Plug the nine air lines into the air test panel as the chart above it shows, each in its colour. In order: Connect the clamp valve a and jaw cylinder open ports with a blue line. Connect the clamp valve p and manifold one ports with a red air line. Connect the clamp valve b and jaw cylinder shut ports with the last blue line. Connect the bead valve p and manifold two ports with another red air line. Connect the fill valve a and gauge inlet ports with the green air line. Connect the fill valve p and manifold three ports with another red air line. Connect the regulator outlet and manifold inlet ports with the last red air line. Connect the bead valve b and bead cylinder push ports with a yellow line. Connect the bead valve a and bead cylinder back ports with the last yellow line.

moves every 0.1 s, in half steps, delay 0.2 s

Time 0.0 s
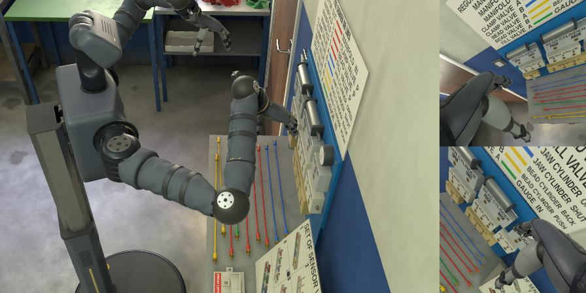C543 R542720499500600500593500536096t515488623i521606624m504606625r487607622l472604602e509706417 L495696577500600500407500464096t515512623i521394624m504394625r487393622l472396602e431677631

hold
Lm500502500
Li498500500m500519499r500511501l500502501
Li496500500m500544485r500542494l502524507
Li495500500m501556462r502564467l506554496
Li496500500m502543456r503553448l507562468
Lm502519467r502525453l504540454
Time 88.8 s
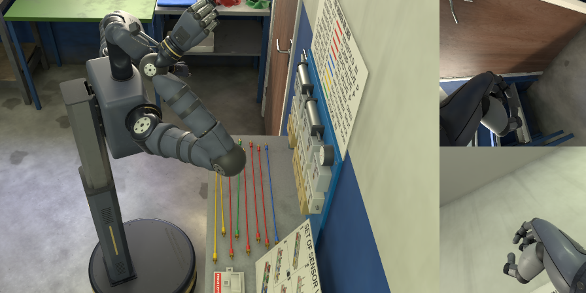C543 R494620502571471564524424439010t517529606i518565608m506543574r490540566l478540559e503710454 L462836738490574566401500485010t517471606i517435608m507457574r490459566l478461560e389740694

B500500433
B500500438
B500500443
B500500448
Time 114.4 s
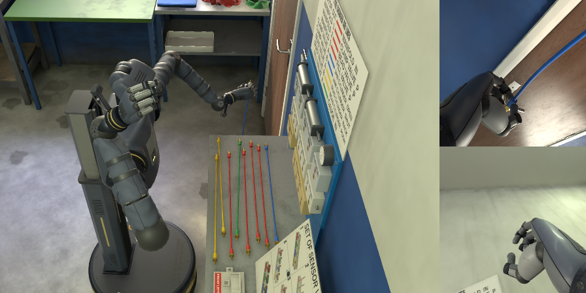C543 R467657473590471532498424435010t517529606i518565608m506543574r490540566l478540559e458746427 L542826716533483593406500534003t519466606i519443607m507455562r490457555l478458550e445777691

R500456500e500456500 L500456500e500458500
R500456500e500456500 L500456500t500492496i502508495e500456500
R500456500e500456500 L500456500e502456501
R500458500e500458500 L498458499e503456499
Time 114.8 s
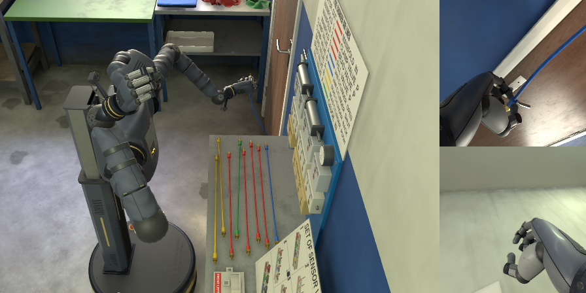C543 R467647473590471532499424435010t517529606i518565608m506543574r490540566l478540559e458736427 L542817716533483593406500534003t519466606i518443607m507455562r490457555l478458550e445768691

R500458500e500458500 L500458500e502458501
R498460499e498460499 L500460500e500460500
R498460499e500460500 L500458500e500460500
R498460499e500460500 L498458499e500460500
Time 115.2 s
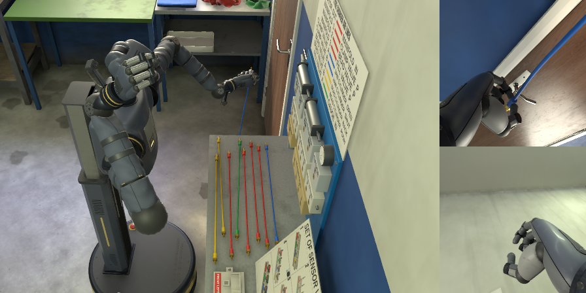C543 R467638473590471532498424435010t517529606i518565608m506543574r490540566l478540559e458728427 L542808716533483593406500534002t519466606i519442607m507455562r490457555l478458550e445759691

R500458500e500458500 L500458500e500460500
R500458500e500458500 L500458500e500460500
R500460500e500460500 L500460500e503460499
R500462500e500462500 L500460500e503460499
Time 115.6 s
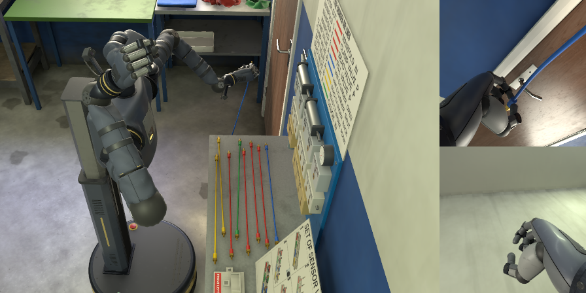C543 R467629473590471532499424435010t517529606i518565608m506543574r490540566l478540559e458719427 L542799716533483593406500534002t519466606i519442607m507455562r490457555l478458550e445750691

R500466500e497466497 L500466500e505464498
R500474500e496472494 L500474500e508468497
R498482499e497480497 L498482499e506478496
R501490498 L500490500e504486500
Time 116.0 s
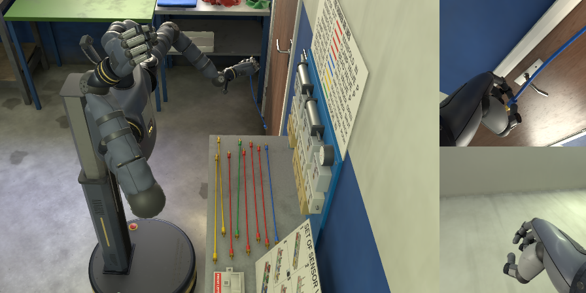C543 R467622473590471532498424435010t517529606i518565608m506543574r490540566l478540559e457711426 L542791716533483593406500534002t519466606i519442607m507455562r490457555l478458550e446742691

Le500498500
R500498500
L498500499
hold
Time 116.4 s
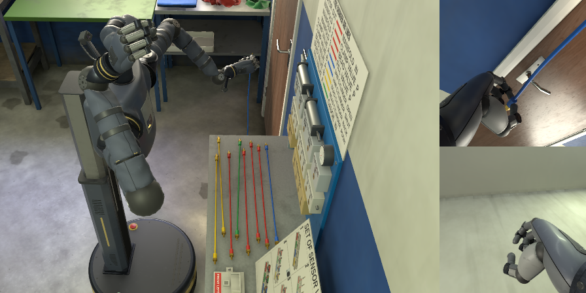C543 R467620473590471532498424435010t517529606i518565608m506543574r490540566l478540559e457710426 L542790716533483593406500534002t519466606i519442607m507455562r490457555l478458550e447740691

hold
hold
hold
hold
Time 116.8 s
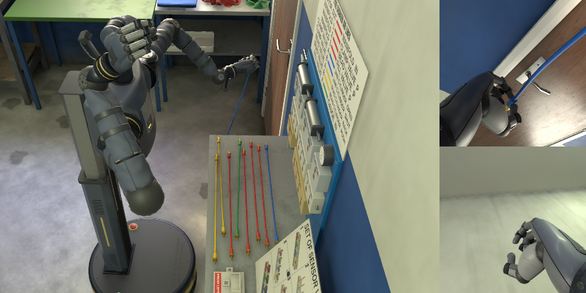C543 R467620473590471532498424435010t517529606i518565608m506543574r490540566l478540559e457710426 L542790716533483593406500534002t519466606i519442607m507455562r490457555l478458550e446740691

L500498500
hold
hold
hold
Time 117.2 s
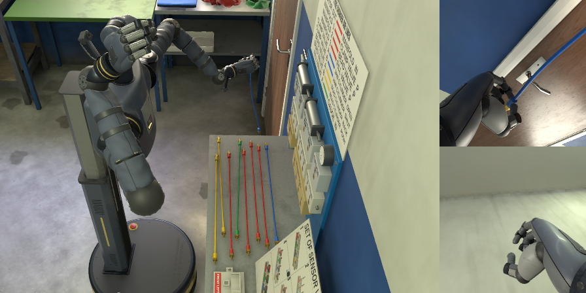C543 R467620473590471532498424435010t517529606i518565608m506543574r490540566l478540559e457710426 L542790716533483593406500534002t519466606i519442607m507455562r490457555l478458550e446740691

hold
hold
hold
hold
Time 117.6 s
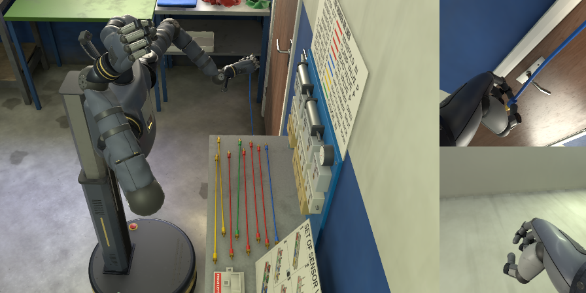C543 R467620473590471532498424435010t517529606i518565608m506543574r490540566l478540559e457710426 L542790716533483593406500534002t519466606i519442607m507455562r490457555l478458550e446740691

hold
hold
hold
hold
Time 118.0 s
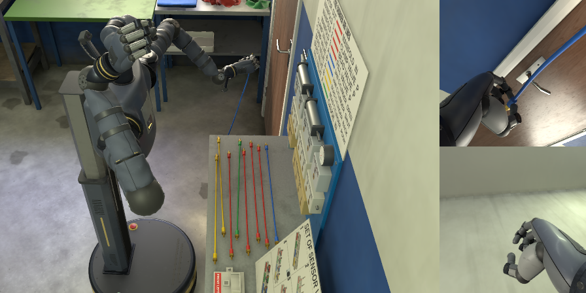C543 R467620473590471532498424435010t517529606i518565608m506543574r490540566l478540559e457710426 L542790716533483593406500534002t519466606i519442607m507455562r490457555l478458550e446740691

hold
hold
hold
hold
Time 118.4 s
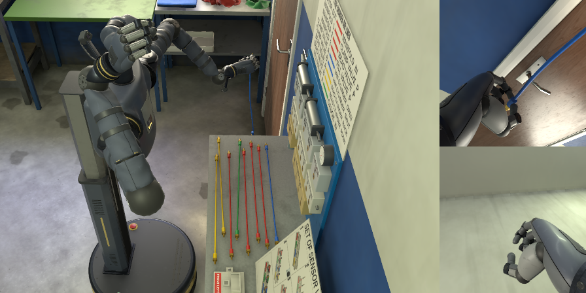C543 R467620473590471532498424435010t517529606i518565608m506543574r490540566l478540559e457710426 L542790716533483593406500534002t519466606i519442607m507455562r490457555l478458550e446740691

hold
hold
Lt500492496i500508496
hold
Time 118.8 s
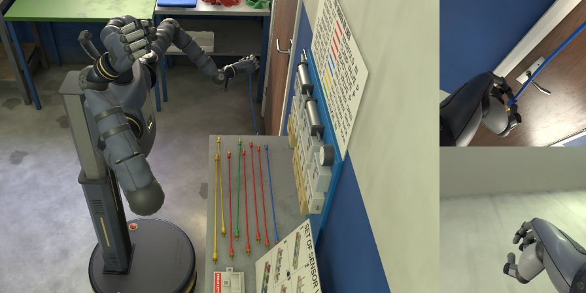C543 R467620473590471532498424435010t517529606i518565608m506543574r490540566l478540559e457710426 L542790716533483593406500534002t519466606i519442607m507455562r490457555l478458550e446740691

hold
hold
hold
hold
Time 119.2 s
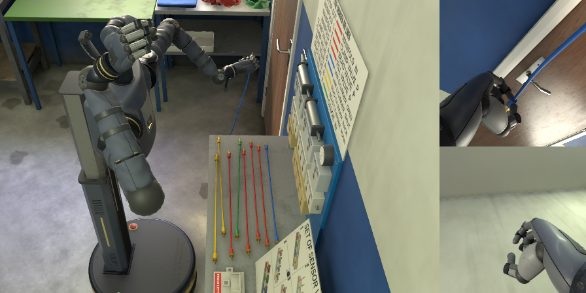C543 R467620473590471532498424435010t517529606i518565608m506543574r490540566l478540559e457710426 L542790716533483593406500534002t518466605i518442607m507455562r490457555l478458550e446740691

hold
hold
hold
hold
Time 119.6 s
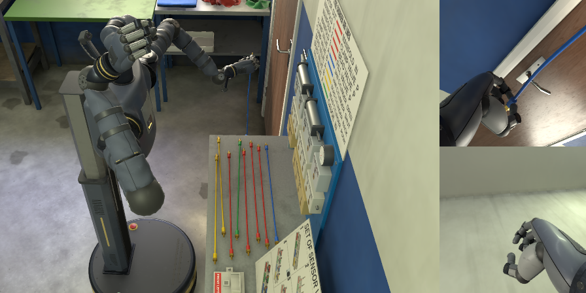C543 R467620473590471532498424435010t517529606i518565608m506543574r490540566l478540559e457710426 L542790716533483593406500534002t518466605i518442608m507455562r490457555l478458550e446740691

hold
hold
hold
hold
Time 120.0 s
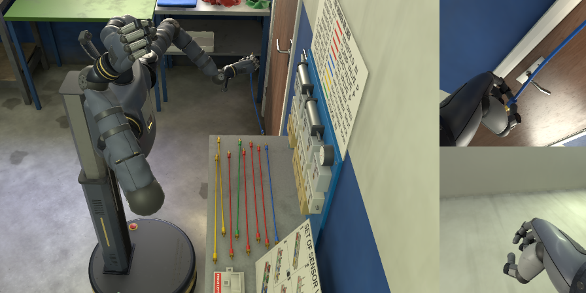C543 R467620473590471532498424435010t517529606i518565608m506543574r490540566l478540559e457710426 L542790716533483593406500534002t518466605i518442608m507455562r490457555l478458550e446740691

hold
hold
hold
hold
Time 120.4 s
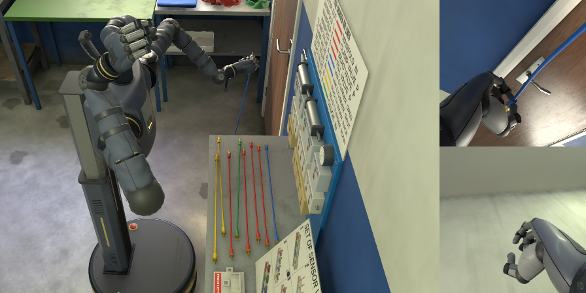C543 R467620473590471532498424435010t517529606i518565608m506543574r490540566l478540559e457710426 L542790716533483593406500534002t518466605i518442608m507455562r490457555l478458550e446740691

hold
hold
hold
hold
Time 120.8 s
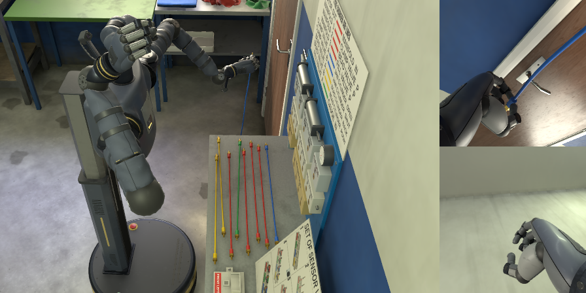C543 R467620473590471532498424435010t517529606i518565608m506543574r490540566l478540559e457710426 L542790716533483593406500534002t518466605i518442608m507455562r490457555l478458550e446740691

hold
hold
hold
hold
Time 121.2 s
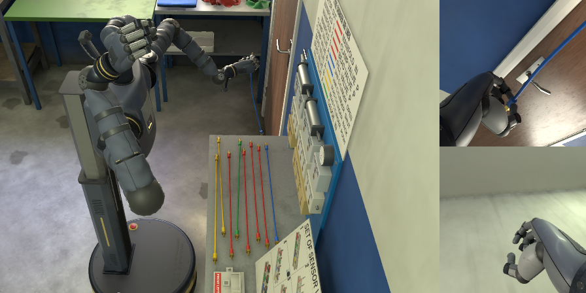C543 R467620473590471532498424435010t517529606i518565608m506543574r490540566l478540559e457710426 L542790716533483593406500534002t518466605i518442608m507455562r490457555l478458550e446740691

hold
hold
hold
hold
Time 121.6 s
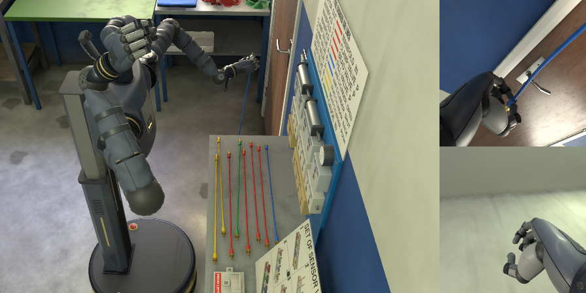C543 R467620473590471532498424435010t517529606i518565608m506543574r490540566l478540559e457710426 L542790716533483593406500534002t518466605i518442608m507455562r490457555l478458550e446740691

hold
hold
hold
hold
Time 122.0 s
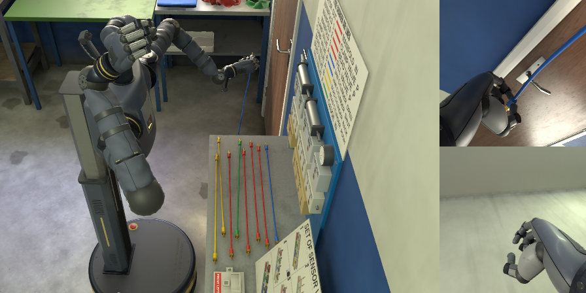C543 R467620473590471532498424435010t517529606i518565608m506543574r490540566l478540559e457710426 L542790716533483593406500534002t518466605i518442608m507455562r490457555l478458550e446740691

hold
hold
hold
hold
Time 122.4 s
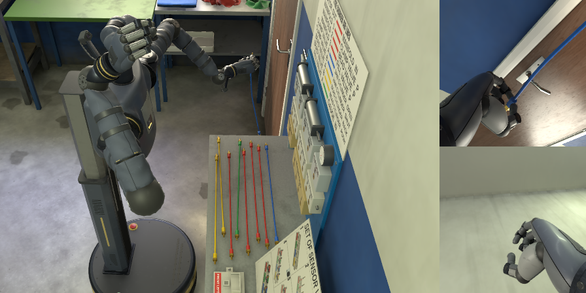C543 R467620473590471532498424435010t517529606i518565608m506543574r490540566l478540559e457710426 L542790716533483593406500534002t518466605i518442608m507455562r490457555l478458550e446740691

hold
hold
hold
hold
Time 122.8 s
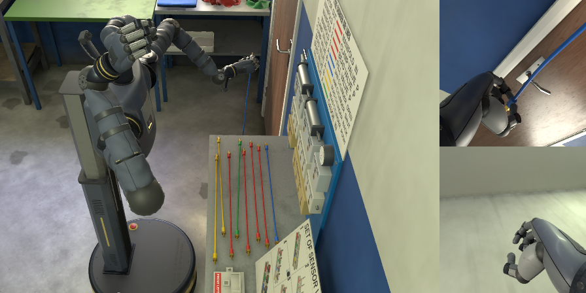C543 R467620473590471532498424435010t517529606i518565608m506543574r490540566l478540559e457710426 L542790716533483593406500534002t518466605i518442608m507455562r490457555l478458550e446740691

hold
hold
hold
hold
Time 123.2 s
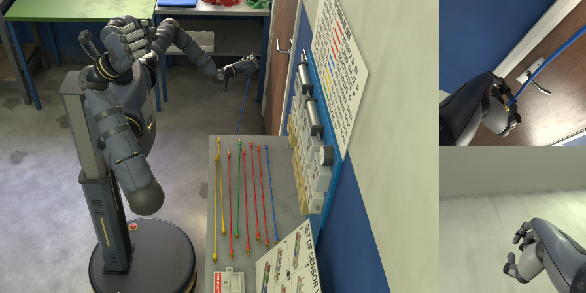C543 R467620473590471532498424435010t517529606i518565608m506543574r490540566l478540559e457710426 L542790716533483593406500534002t518466605i518442608m507455562r490457555l478458550e446740691

hold
hold
hold
hold
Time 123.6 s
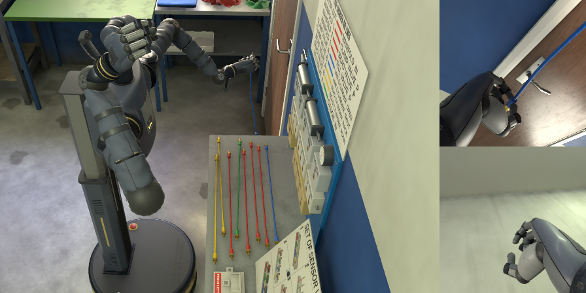C543 R467620473590471532498424435010t517529606i518565608m506543574r490540566l478540559e457710426 L542790716533483593406500534002t518466605i518442608m507455562r490457555l478458550e446740691

hold
hold
hold
hold
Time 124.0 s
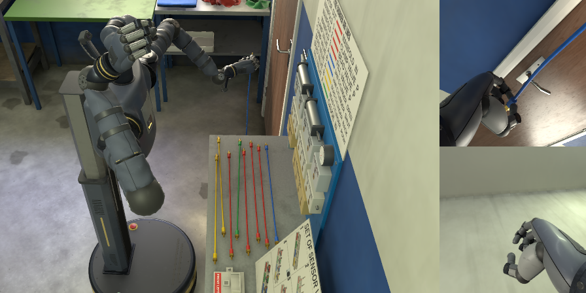C543 R467620473590471532498424435010t517529606i518565608m506543574r490540566l478540559e457710426 L542790716533483593406500534002t518466605i518442608m507455562r490457555l478458550e446740691

hold
hold
hold
hold
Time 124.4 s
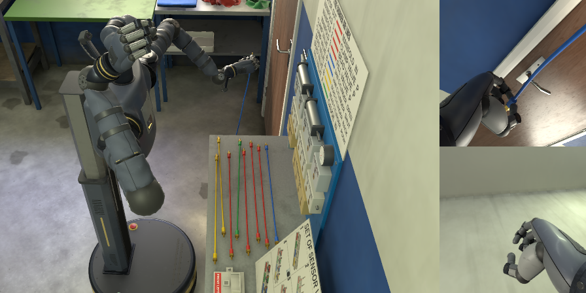C543 R467620473590471532498424435010t517529606i518565608m506543574r490540566l478540559e457710426 L542790716533483593406500534002t518466605i518442608m507455562r490457555l478458550e446740691

hold
hold
hold
hold
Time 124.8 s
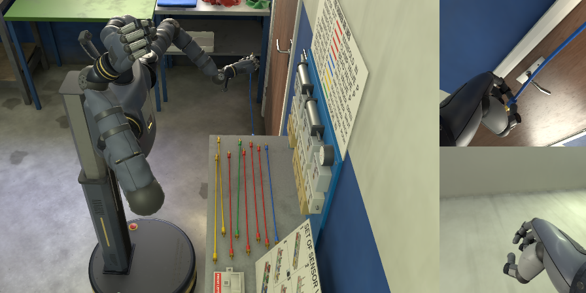C543 R467620473590471532498424435010t517529606i518565608m506543574r490540566l478540559e457710426 L542790716533483593406500534002t518466605i518442608m507455562r490457555l478458550e446740691

hold
hold
hold
hold
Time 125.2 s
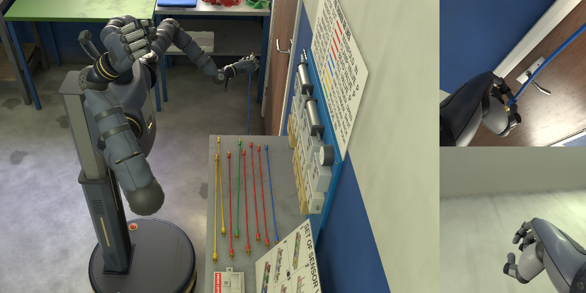C543 R467620473590471532498424435010t517529606i518565608m506543574r490540566l478540559e457710426 L542790716533483593406500534002t518466605i518442608m507455562r490457555l478458550e446740691

hold
hold
hold
hold
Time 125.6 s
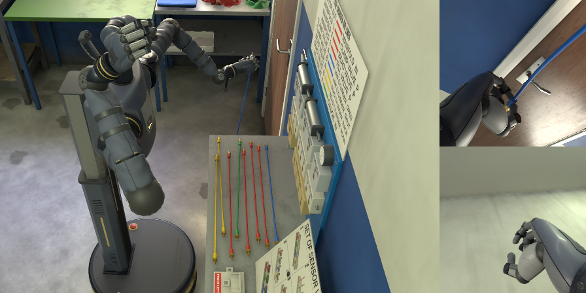C543 R467620473590471532498424435010t517529606i518565608m506543574r490540566l478540559e457710426 L542790716533483593406500534002t518466605i518442608m507455562r490457555l478458550e446740691

hold
hold
hold
hold
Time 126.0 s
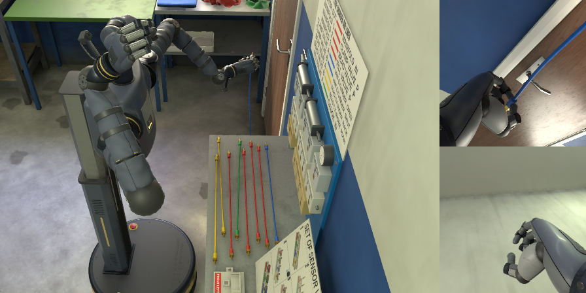C543 R467620473590471532498424435010t517529606i518565608m506543574r490540566l478540559e457710426 L542790716533483593406500534002t518466605i518442608m507455562r490457555l478458550e446740691

hold
hold
hold
hold
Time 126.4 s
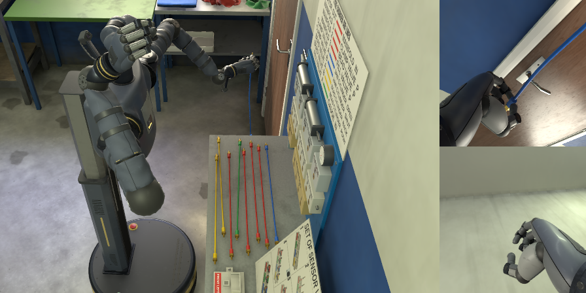C543 R467620473590471532498424435010t517529606i518565608m506543574r490540566l478540559e457710426 L542790716533483593406500534002t518466605i518442608m507455562r490457555l478458550e446740691

hold
hold
hold
hold
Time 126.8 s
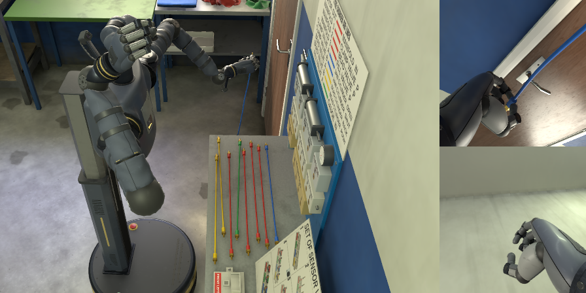C543 R467620473590471532498424435010t517529606i518565608m506543574r490540566l478540559e457710426 L542790716533483593406500534002t518466605i518442608m507455562r490457555l478458550e446740691

hold
hold
hold
hold
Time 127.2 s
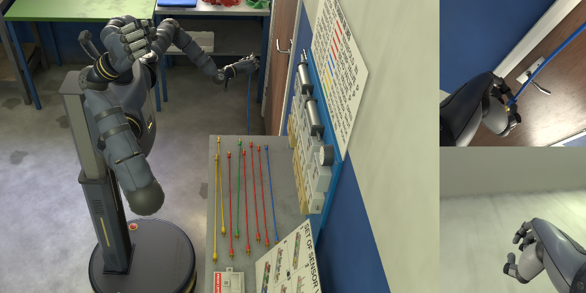C543 R467620473590471532498424435010t517529606i518565608m506543574r490540566l478540559e457710426 L542790716533483593406500534002t518466605i518442608m507455562r490457555l478458550e446740691

hold
hold
hold
hold
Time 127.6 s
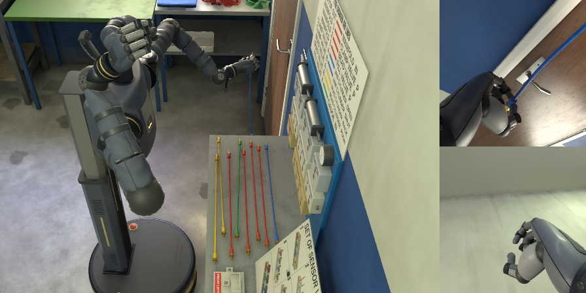C543 R467620473590471532498424435010t517529606i518565608m506543574r490540566l478540559e457710426 L542790716533483593406500534002t518466605i518442608m507455562r490457555l478458550e446740691

hold
Lt500493497i502509495
hold
hold
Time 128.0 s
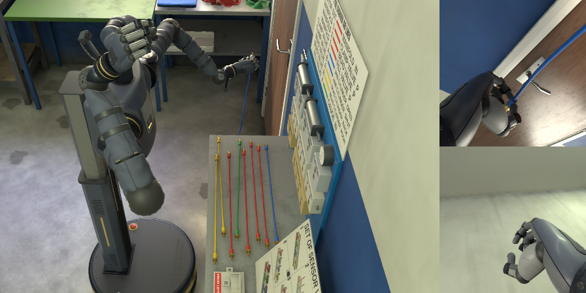C543 R467620473590471532498424435010t517529606i518565608m506543574r490540566l478540559e457710426 L542790716533483593406500534002t518466605i518442608m507455562r490457555l478458550e446740691

hold
hold
hold
hold
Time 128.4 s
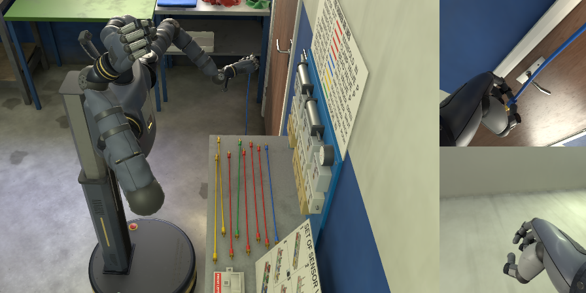C543 R467620473590471532498424435010t517529606i518565608m506543574r490540566l478540559e457710426 L542790716533483593406500534002t518466605i519442608m507455562r490457555l478458550e446740691

hold
R512504503499500502500 L503482493503502499500
R526508505500500504500t500499500 L505462483503504497500
R538512508500500504500 L508446477505506498500
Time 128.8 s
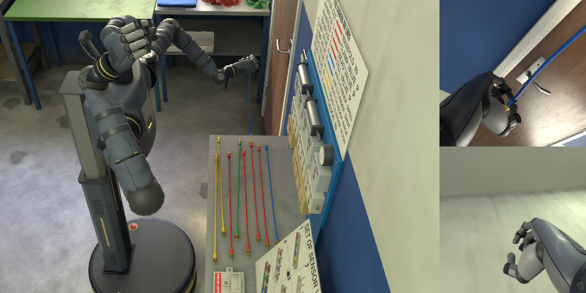C543 R467620473590471532498424435010t517529606i518565608m506543574r490540566l478540559e457710426 L542789716533483593406500534002t518466605i519442608m507455562r490457555l478458550e446740691

R544514510499498506500i499501500 L509438473506508496500
R552516511499498508500 L512426468506510496500
R557518514499500508500t500499500 L511418464509512495500
R564520514499500508500e514514504 L512410462509512495500t500491496i502510494
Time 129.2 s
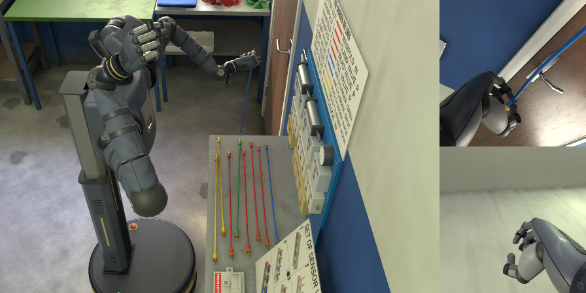C543 R476623475591475533502424435011t517528606i517565608m506543574r490540566l478540559e460713427 L544778711537479590408500538002t518466605i519442608m507455562r490457555l478458550e440738692

R567520516498498510500t500499500i500501500e514516502 L514406458509514495500t500489495i502511493
R570524515500498511500e517516505 L515402454511514494500t501487494i502513492
R570528515500498511500t500499500i500501500 L515402454511514494500t502486493i502515490
R569532517497498512500 L514402452509514493500t503484492i503517489
